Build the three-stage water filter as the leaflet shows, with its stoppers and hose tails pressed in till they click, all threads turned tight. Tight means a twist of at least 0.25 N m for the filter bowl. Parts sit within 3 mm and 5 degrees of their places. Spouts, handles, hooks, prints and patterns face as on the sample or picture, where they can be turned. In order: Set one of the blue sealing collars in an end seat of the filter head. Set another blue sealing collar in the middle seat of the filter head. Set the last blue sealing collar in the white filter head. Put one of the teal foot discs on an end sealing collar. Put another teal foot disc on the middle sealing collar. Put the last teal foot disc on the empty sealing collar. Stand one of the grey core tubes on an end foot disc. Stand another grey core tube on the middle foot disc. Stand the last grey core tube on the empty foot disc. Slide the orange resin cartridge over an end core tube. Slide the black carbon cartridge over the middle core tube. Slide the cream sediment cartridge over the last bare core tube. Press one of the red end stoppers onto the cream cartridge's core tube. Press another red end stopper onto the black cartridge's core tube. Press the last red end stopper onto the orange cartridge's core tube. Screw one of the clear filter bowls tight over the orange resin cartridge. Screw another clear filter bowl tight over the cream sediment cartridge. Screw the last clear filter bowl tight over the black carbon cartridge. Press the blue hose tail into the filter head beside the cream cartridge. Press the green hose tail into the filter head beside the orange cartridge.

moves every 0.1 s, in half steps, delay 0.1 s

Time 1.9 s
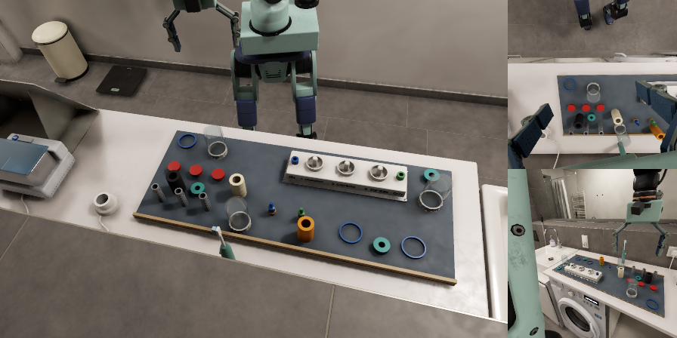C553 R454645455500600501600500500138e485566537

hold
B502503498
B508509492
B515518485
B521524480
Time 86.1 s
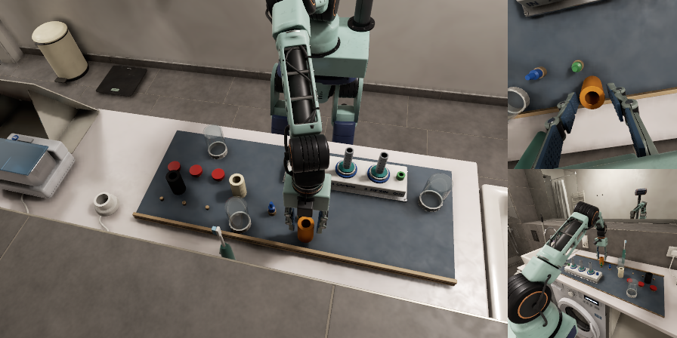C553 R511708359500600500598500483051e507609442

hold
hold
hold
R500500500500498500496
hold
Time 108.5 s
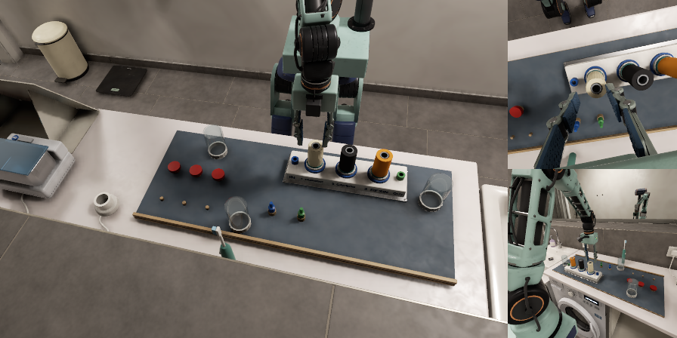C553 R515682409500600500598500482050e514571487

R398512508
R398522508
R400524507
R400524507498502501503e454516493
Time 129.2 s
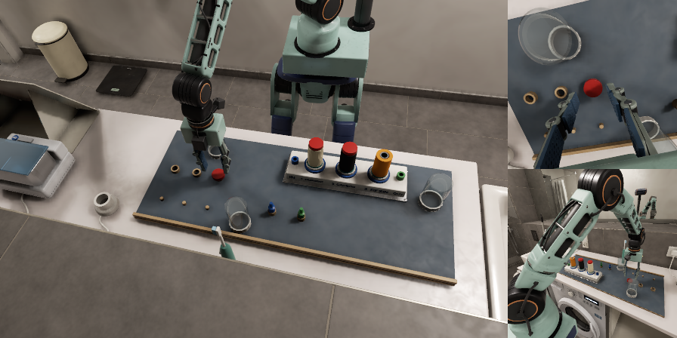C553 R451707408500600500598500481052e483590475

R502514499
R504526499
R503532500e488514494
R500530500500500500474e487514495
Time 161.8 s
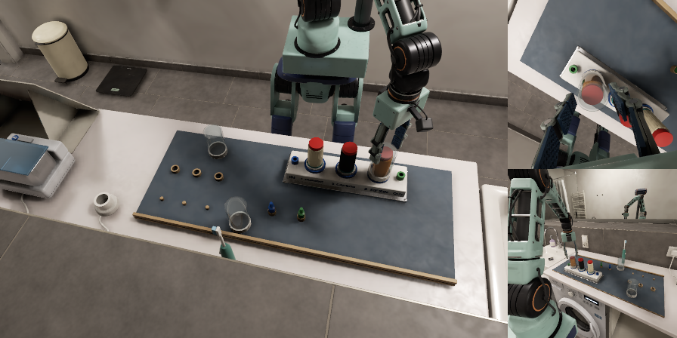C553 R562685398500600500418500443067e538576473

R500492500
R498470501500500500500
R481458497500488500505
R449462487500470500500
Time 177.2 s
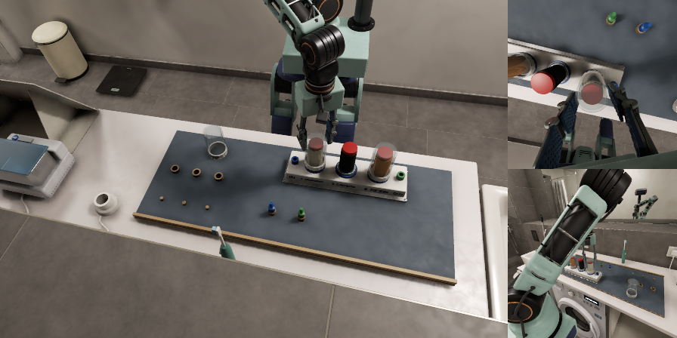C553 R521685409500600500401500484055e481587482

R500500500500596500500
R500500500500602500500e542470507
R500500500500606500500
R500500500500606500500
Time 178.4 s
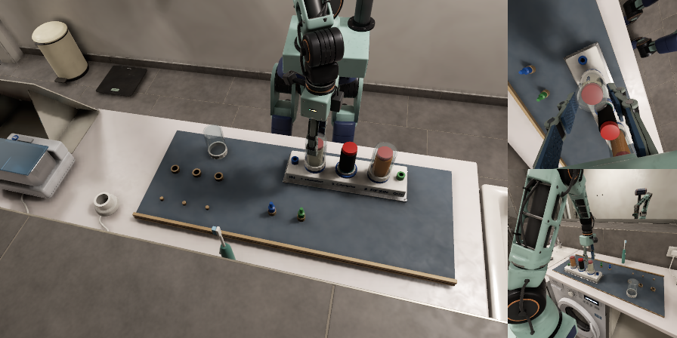C553 R521685408500600500556500583055e507573484

R498498501500604500500
R498496501500604500500
R498496501500606500500
R500496503500604500500
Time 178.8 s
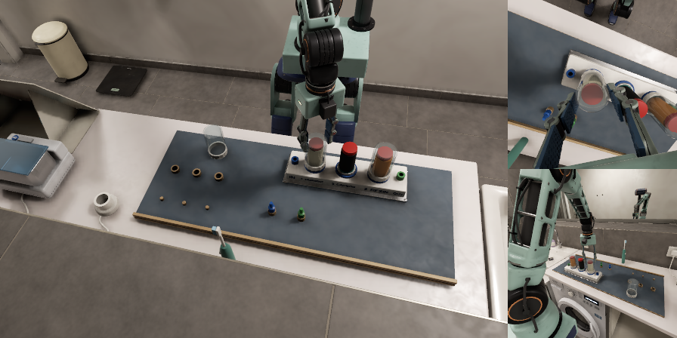C553 R521685408500600500598500517055e513572484

R501496502499604498500
R501496502499602498500
R501496502499604498500e512498504
R501496502499604498500
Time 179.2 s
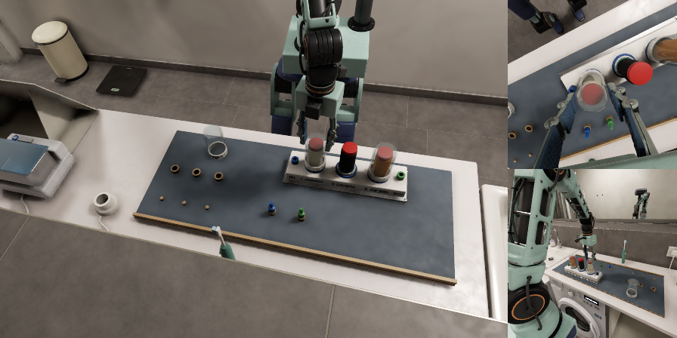C553 R521686408500600501582501442055e517571484

R501496502499606498500
R501496502497604500500
R501496502497604500500
R503496500497606500500
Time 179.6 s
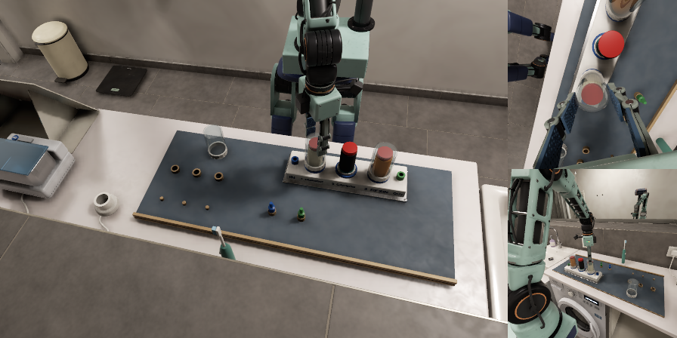C553 R521686408500600501526501403055e519571484

R503496500497606500500
R502496499497604500500
R502494499497606500500
R502494499497604500500
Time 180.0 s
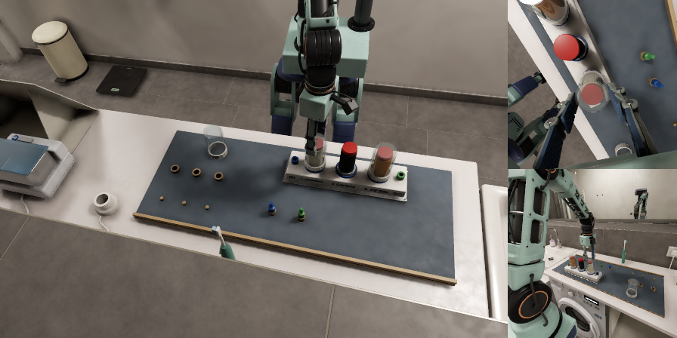C553 R521686409500600501440501420055e523571484

R502494499497600500500e505498504
R502494499498586501500
R502494499498564501500
R502494499498536501500
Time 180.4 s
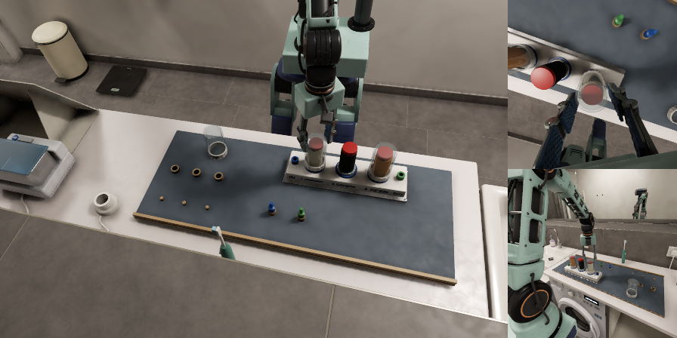C553 R521686409500600501404500471055e524571484

hold
hold
R502494499498498501511
R502494499498494501500
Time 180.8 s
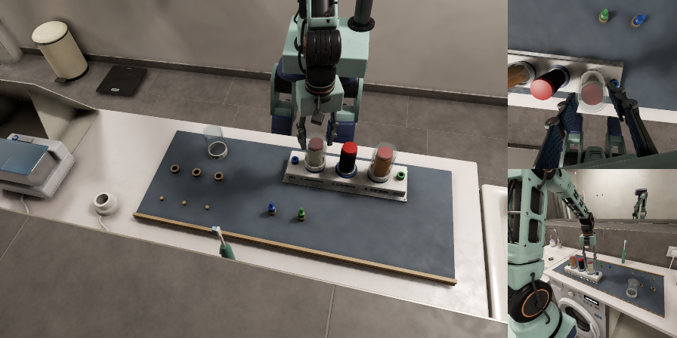C553 R521686409500600501401500487055e525571484

R502494499498472501500
R502494499498444501500
R502494499498420501500
R502494499498402501500
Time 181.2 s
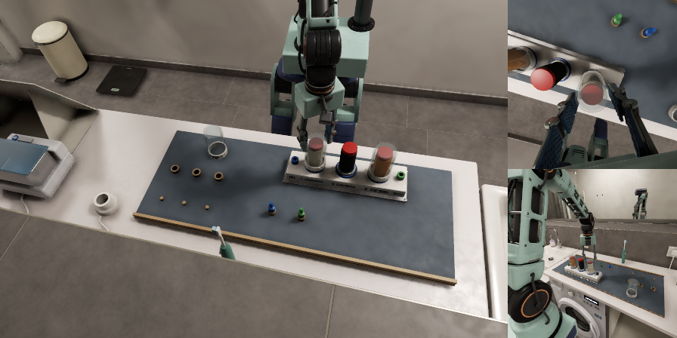C553 R521686409500600501409500460055e524571484

R500496500498394501500
R498502501500394500500
R498502501500394500500
R500500500500394500500
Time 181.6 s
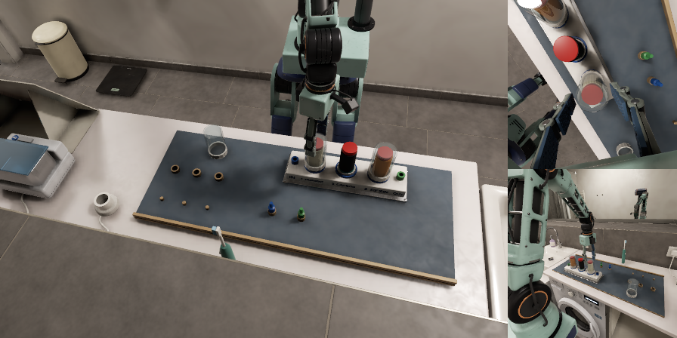C553 R521685408500600500464500407066e522571484

R501500502501396502500e481502501
R500500500501394502500
R498500501500396500500
R500500500500394500500
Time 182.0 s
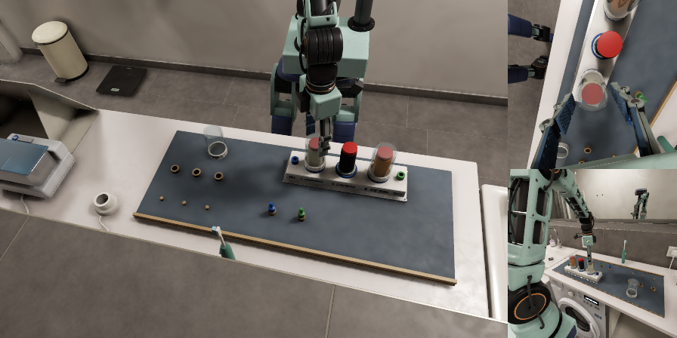C553 R521685409500600500551500414066e518571485

R500502500500394500500
R500502500500396500500
R500500500500396500500
R500500500500396500500e478504500
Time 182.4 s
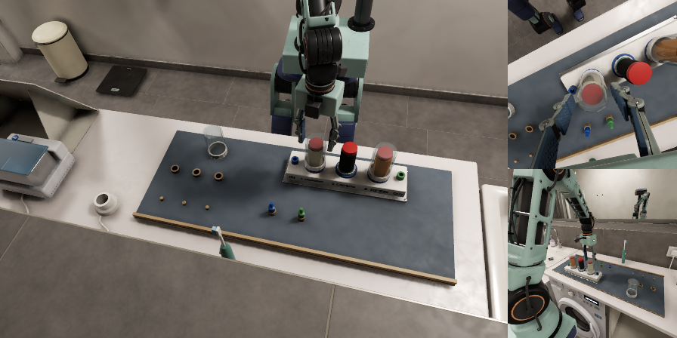C553 R521685409500600500595500467066e516571485

R500500500500396500500
R498500501501396502500
R500500500501396502500
R500500500500394500500e471506501
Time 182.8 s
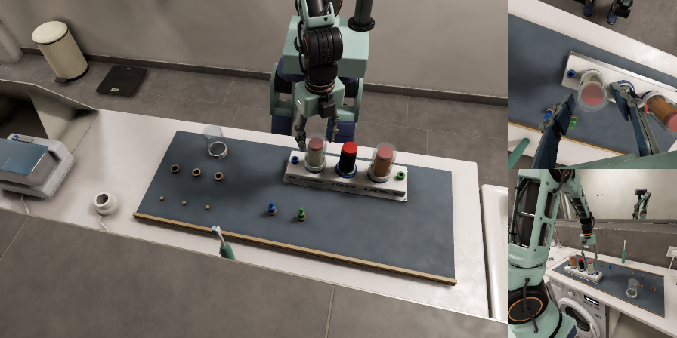C553 R521685409500600500585500553066e511573485

R500500500500394500500
R500500500500396500500
R502500499500396500500
R500500500500396500500e463514499
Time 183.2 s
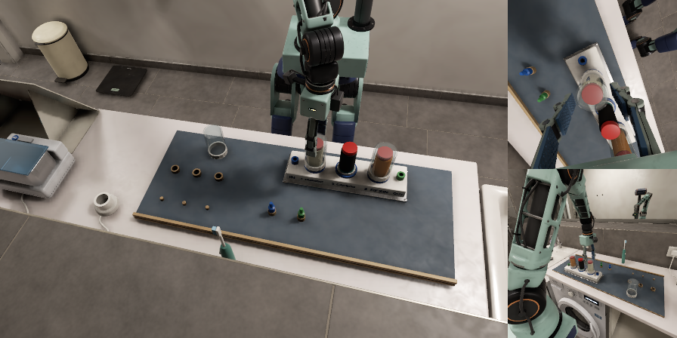C553 R521685408500600500520500598066e504574484

R498500501500396500500
R498502501500396500500
R500502500500396500500
R500500500500396500500
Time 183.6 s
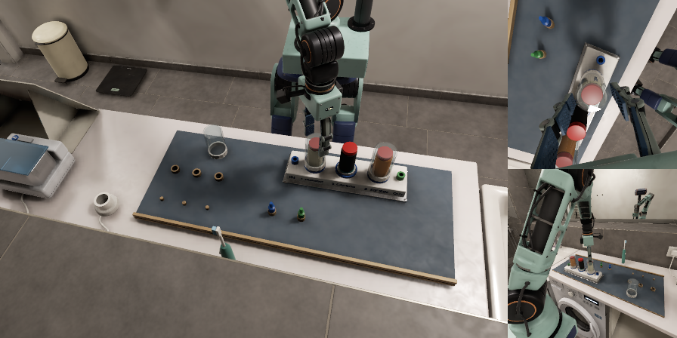C553 R521685409500600500444500583066e495578484

R500500500500396500500e452526494
R500500500500396500500
R500502500500394500500
R500502500500398500500
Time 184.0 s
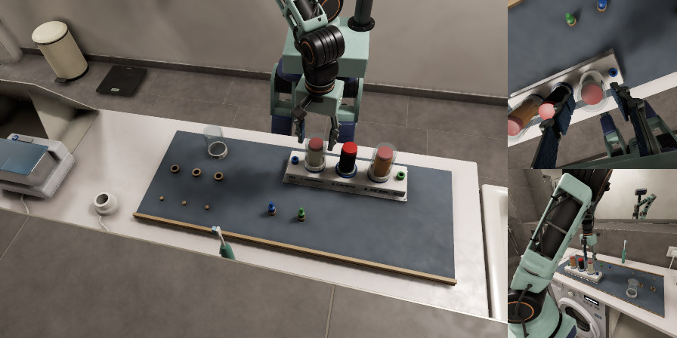C553 R521685408500600500402500518066e485584482

R500500500500416500500
R500500500500438500480
R501500502500466500500
R501500502500488500500
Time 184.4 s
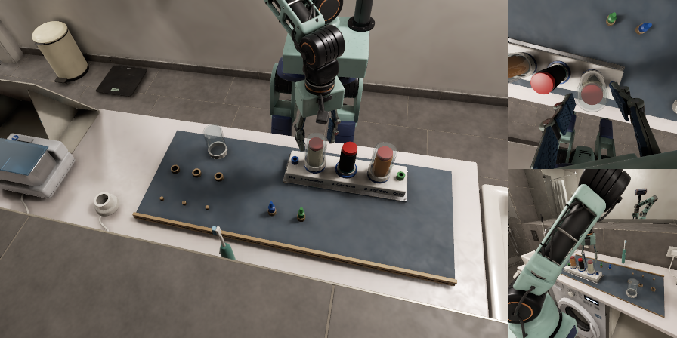C553 R521685408500600500405500470059e479589481

R500500500
R500500500500504500500
R500500500500526500500
R500500500500554500500e518484505
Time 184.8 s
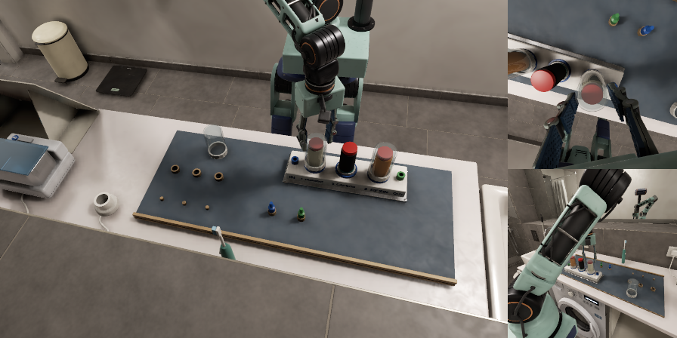C553 R521685409500600500403500476055e480588482

R500500500500580500500
R500500500500596500500
R500500500500602500500
R500500500500604500500
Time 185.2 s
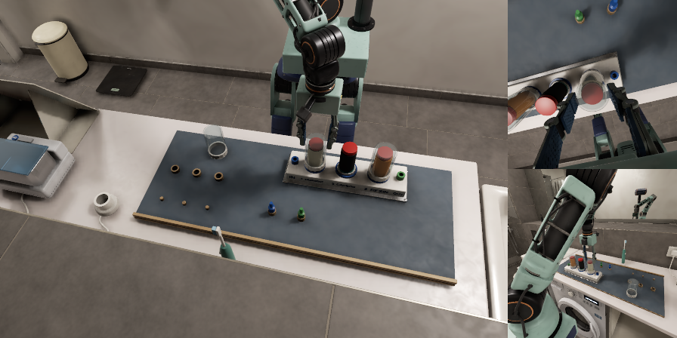C553 R521685409500600500406500534055e486584483

R499500498500602500500
R499500498500602500500
R497500500500604500500
R498498501498606501500
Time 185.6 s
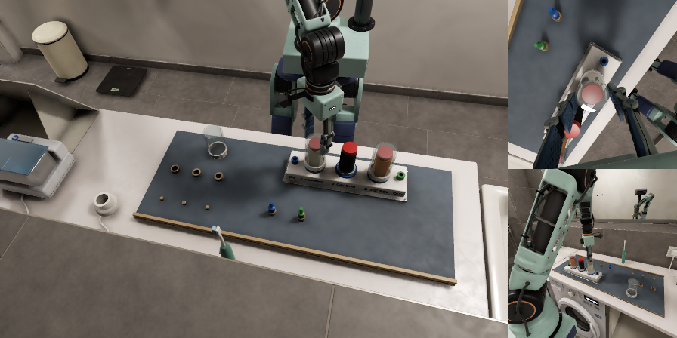C553 R521685408500600500467500594055e498577484

R498498501498606501500
R498498501498604501500e529488504
R498498501500604500500
R498498501500604500500
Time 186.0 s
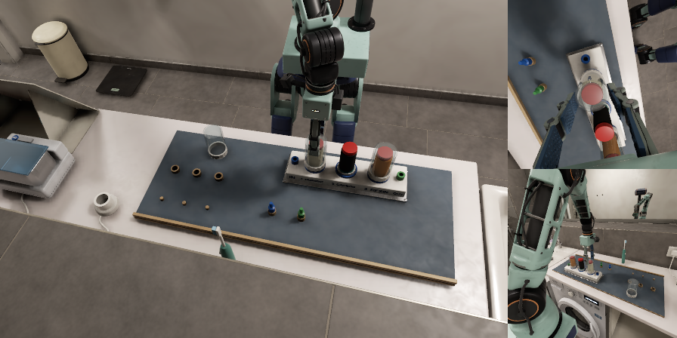C553 R521685408500600500535500594055e504575484

R498498501500604500500
R498498501500604500500
R498498501500602500500
R500498503500604500500
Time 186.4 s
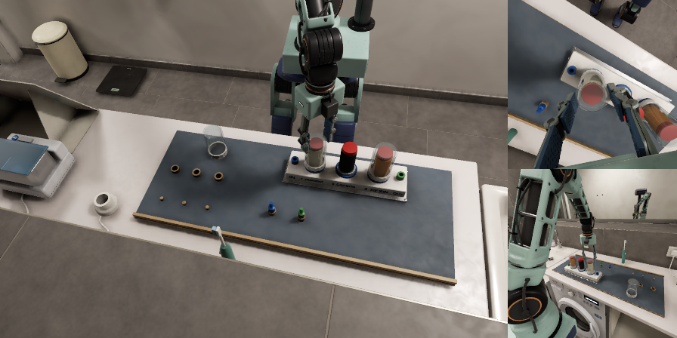C553 R521685408500600500595500532055e512572485

R500496503500604500500
R500496503500604500500
R501496502500604500500
R501496502500604500500
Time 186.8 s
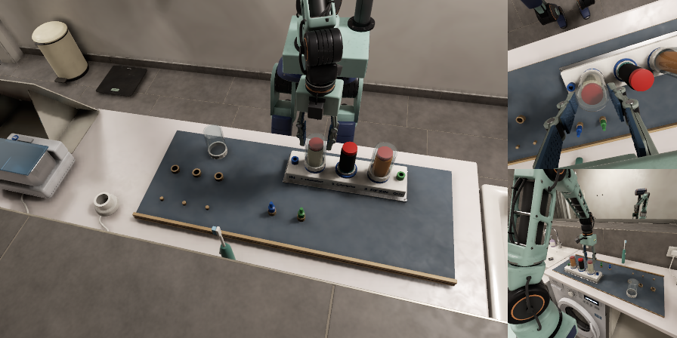C553 R521686408500600500589500454055e516571484

R501496502499604498500e508498501
R501496502499604498500
R501496502499604498500
R501496502499604498500
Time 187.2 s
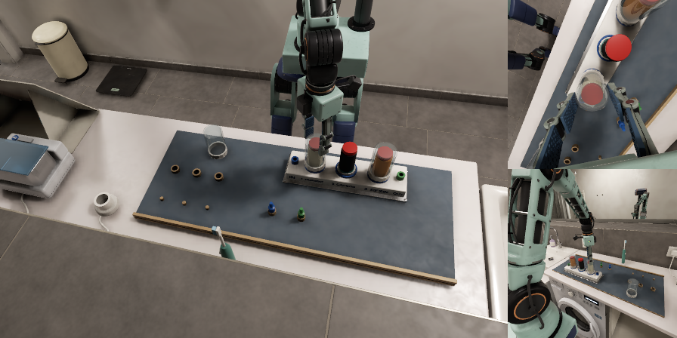C553 R521686408499600500530501405055e519571484

R503496500499604498500
R503496500499604498500
R503496500499604498500
R502496499497604500500
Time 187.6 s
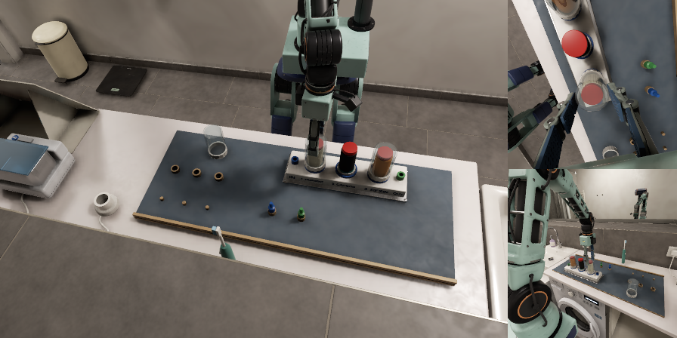C553 R521686409500600501462501408055e521571484

R502496499497602500500
R502496499497602500500
R502494499497586500500
R502494499497564500500
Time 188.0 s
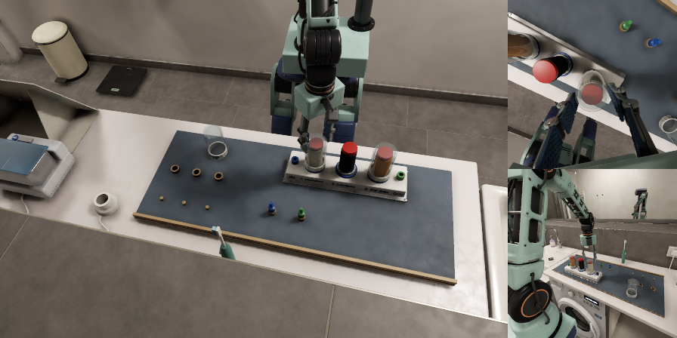C553 R521686409500600501409500459055e524571484

R502494499498534501500
hold
hold
hold
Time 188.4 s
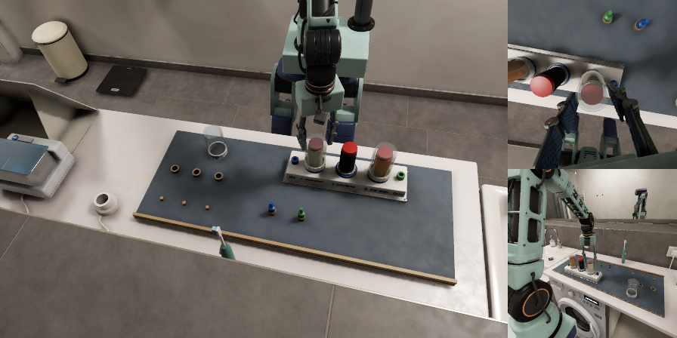C553 R521686409500600500402500481055e525570484

R500494497500498500511
R500494497500494500500
R501498502500474500500
R500502503498448501500
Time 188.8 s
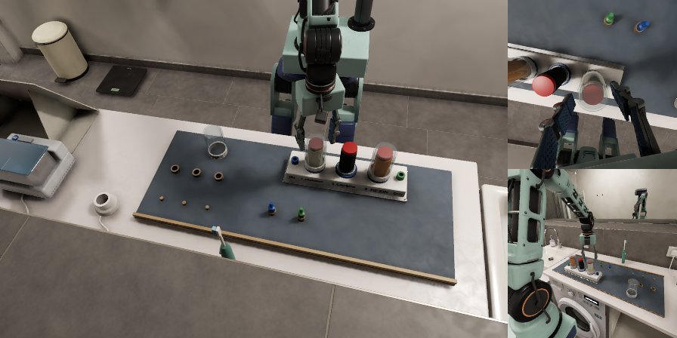C553 R521685408500600500404500472067e525570484

R498502501498424501500e485502503
R500500500501408502500
R498500501501402502500
R500500500500400500500
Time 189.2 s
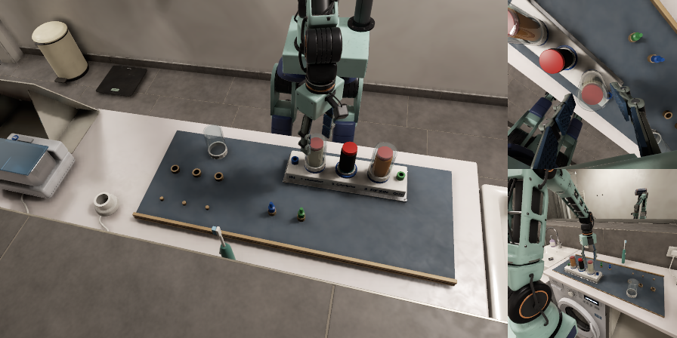C553 R521685408500600500441500419067e522571485

R500500500500400500500
R500500500501404502500
R500500500501420502500
R500500500500440500479
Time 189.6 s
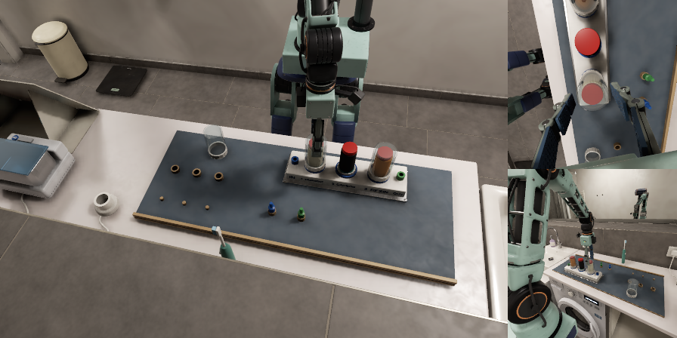C553 R521685409499600500500500400066e521571485

R500500500500466500500
hold
R500500500500498500500
R500500500500504500500
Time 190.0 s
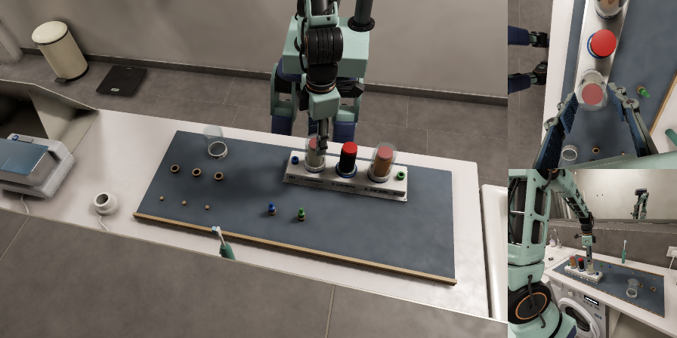C553 R521685409500600500522500402056e520571485

R500500500500524500500
R500500500500548500500
R500500500499558498500
R500500500499554498500
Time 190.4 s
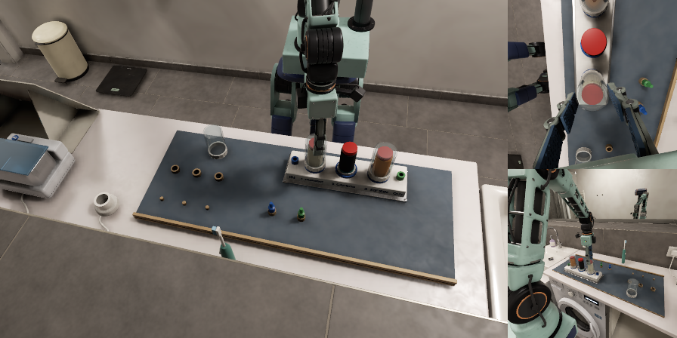C553 R521685409500600500495500400056e521571485

R500500500500536500500
R500500500500516500500
hold
hold
R500500500500504500511
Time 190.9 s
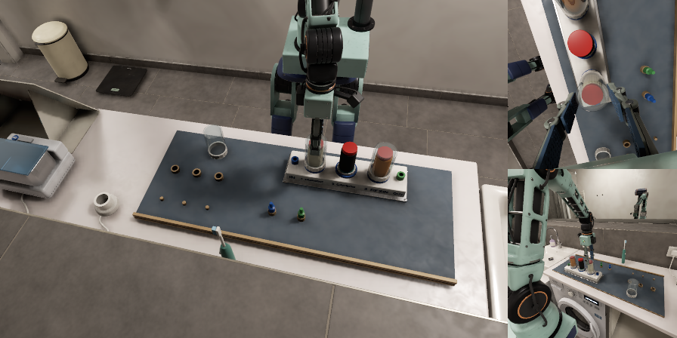C553 R521685409500600500480500402055e522571485

hold
hold
hold
R500490500
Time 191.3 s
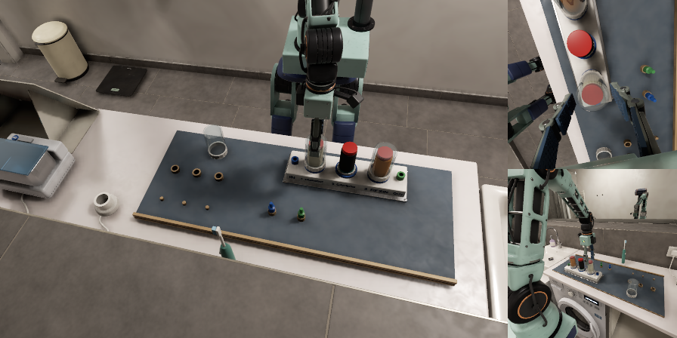C553 R521685409500600500479500402066e522571485

R498474501
R486464505500492500505
R463464514500478500500
R436474520500466500500
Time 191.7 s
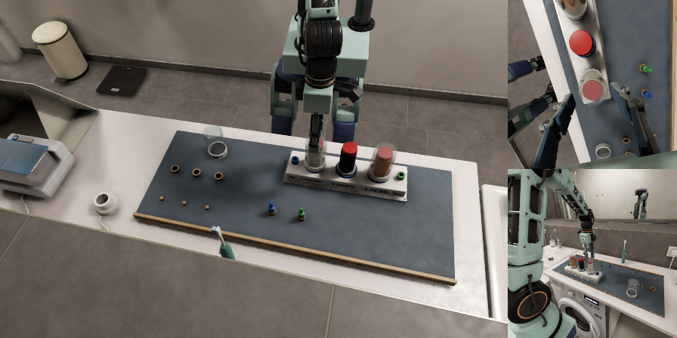C553 R519679409500600500483500401071e522569489

R416490527500454500500
R407502531500444500500
R404510533501436502500e471500511
R405512532501434502500
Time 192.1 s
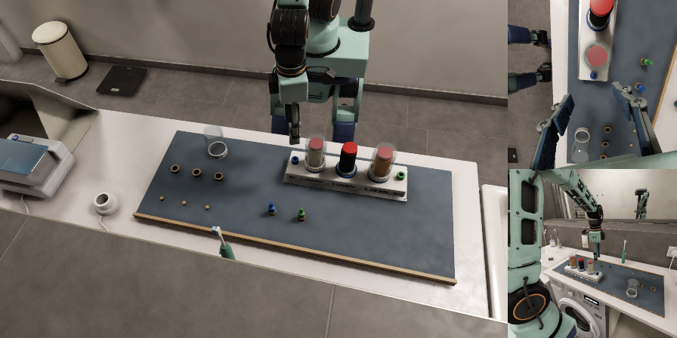C553 R501677415500600499520499402071e518568493

R403514532501430502500
R404514533501428502500
R405512532501430502500
R405512532501432502500
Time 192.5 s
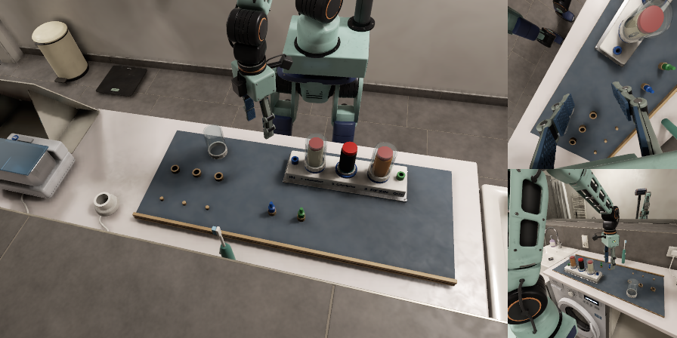C553 R480680423501600500567500426071e511570493

R405514532500434503500
R407516531500440503500
R407518531501446502500
R422522525501456502500
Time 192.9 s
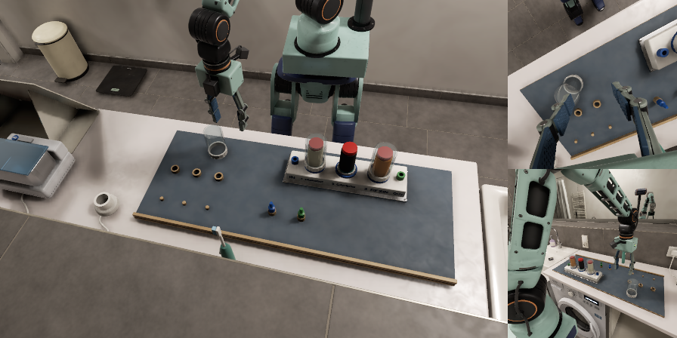C553 R462683429500600500591500460071e504571494

R448524517501470502500
R475518510500484503500
R491508504
hold
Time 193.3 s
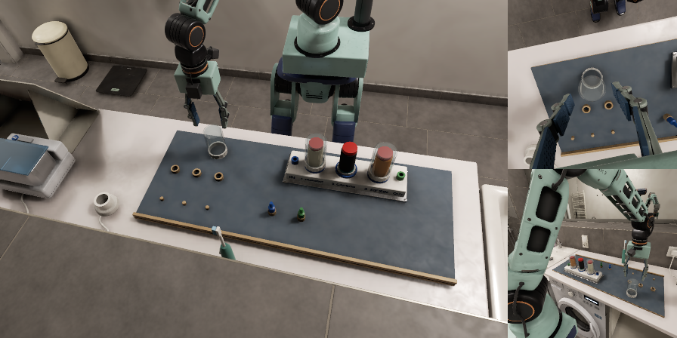C553 R449688433500600500599500483071e497574493

hold
hold
R502510499
R503522498
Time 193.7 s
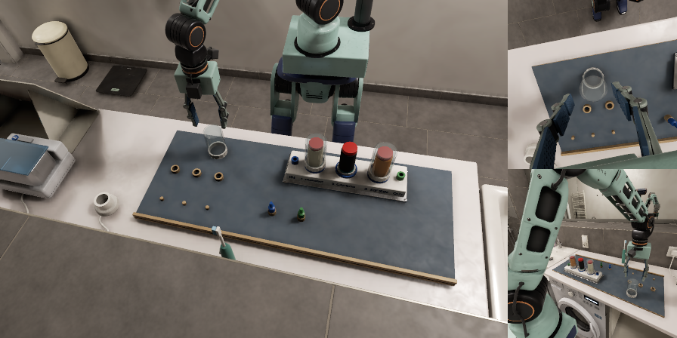C553 R449688433500600500599500483071e497574493

R503534498
R502538499e478512493
R499534498
R498526501500500500481
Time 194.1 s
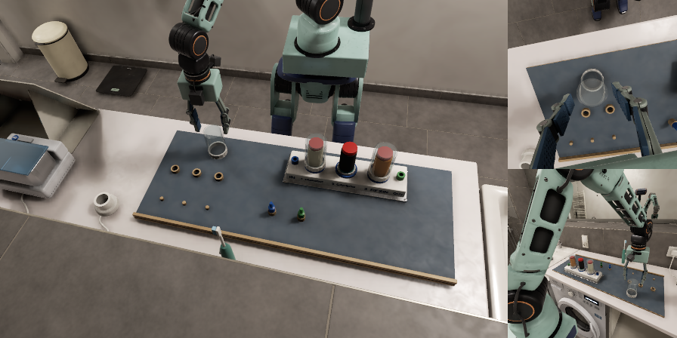C553 R450695433500600500599500483071e493577491

R500516500
R500508500
hold
R500502500500500500494
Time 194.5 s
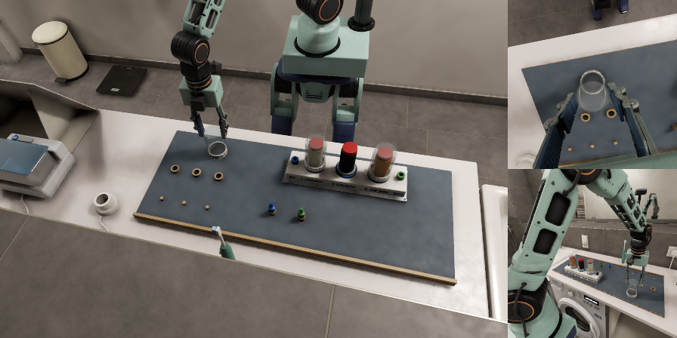C553 R450698432500600500599500483055e492577490

hold
hold
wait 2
R500480500500490500500
R500456500500478500500
